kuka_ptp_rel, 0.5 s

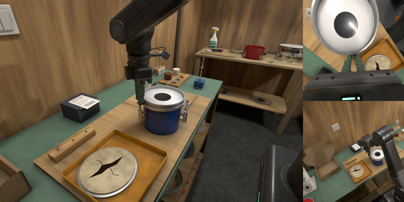R joints -8 40 83 0 57 -48, 576 9 963, 0 0 -100, -83 56 0, 14. Torso joints 482. Base. Camera 269 395 1230, 48 -72 -49, -82 -57 2

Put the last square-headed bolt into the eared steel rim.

PTP_REL {A1 -0.13, A2 -0.09, A3 0.08, A4 -0.01, A5 -0.02, A6 0.14}
